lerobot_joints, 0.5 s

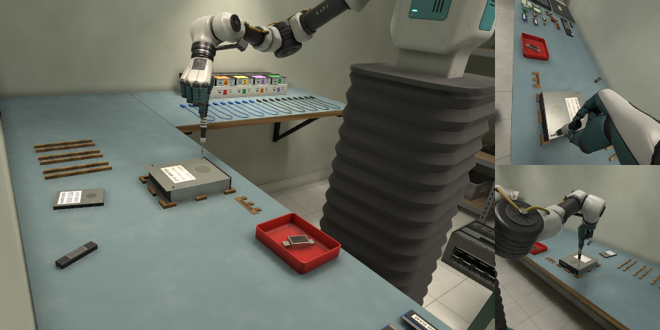R joints -1 55 108 74 -67 -28, 416 -374 972, -3 3 -100, 75 66 0, 5, tips 15 32 124, 16 60 125, 6 44 66, -10 40 59, -20 38 54. Torso joints 456. Base. Camera 968 363 1226, -65 -65 -40, -73 67 9
{"j1.pos": -1.1, "j2.pos": 54.7, "j3.pos": 107.6, "j4.pos": 74.4, "j5.pos": -67.1, "j6.pos": -28.3, "grip.pos": 5, "thumb_x.pos": 15.1, "thumb_y.pos": 32.3, "thumb_z.pos": 124.1, "index_x.pos": 16.0, "index_y.pos": 59.6, "index_z.pos": 124.8, "middle_x.pos": 6.3, "middle_y.pos": 44.2, "middle_z.pos": 66.1, "ring_x.pos": -9.6, "ring_y.pos": 40.1, "ring_z.pos": 58.9, "little_x.pos": -20.1, "little_y.pos": 38.4, "little_z.pos": 54.0, "t1.pos": 456.4, "forward.pos": 0.0, "left.pos": 0.0, "turn_left.pos": 0.0}

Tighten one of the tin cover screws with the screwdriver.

{"j1.pos": 21.6, "j2.pos": 40.7, "j3.pos": 87.5, "j4.pos": 79.3, "j5.pos": -106.6, "j6.pos": -74.8, "grip.pos": 0, "thumb_x.pos": 16.9, "thumb_y.pos": 43.4, "thumb_z.pos": 120.7, "index_x.pos": 17.5, "index_y.pos": 49.8, "index_z.pos": 121.5, "middle_x.pos": 6.2, "middle_y.pos": 44.2, "middle_z.pos": 66.1, "ring_x.pos": -9.9, "ring_y.pos": 40.4, "ring_z.pos": 59.0, "little_x.pos": -19.4, "little_y.pos": 38.8, "little_z.pos": 54.3, "t1.pos": 456.4, "forward.pos": 0.0, "left.pos": -0.1, "turn_left.pos": 0.0}
